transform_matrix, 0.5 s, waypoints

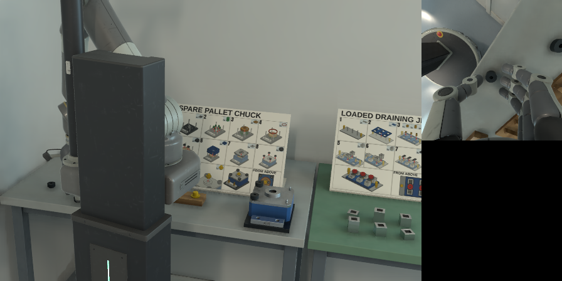R 176 370 786, 2 3 -100, 71 70 4, 36, tips 0 -30 176, 30 29 178, 0 29 178, -30 29 178. Base. Camera -1125 -732 1575, 85 41 -34, 44 -90 3
matrix: -0.703 0.711 0.024 0.176 0.711 0.702 0.031 0.370 0.005 0.039 -0.999 0.786; gripper: 0.036; thumb: 0.000 -0.030 0.176; index: 0.030 0.029 0.178; middle: 0.000 0.029 0.178; ring: -0.030 0.029 0.178
base: 0.000 0.000 0.000

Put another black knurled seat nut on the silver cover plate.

matrix: -0.694 0.719 0.029 0.176 0.720 0.694 0.023 0.370 -0.004 0.037 -0.999 0.772; gripper: 0.037; thumb: 0.000 -0.031 0.176; index: 0.030 0.027 0.178; middle: 0.000 0.027 0.178; ring: -0.030 0.027 0.178
base: 0.000 0.000 -0.001
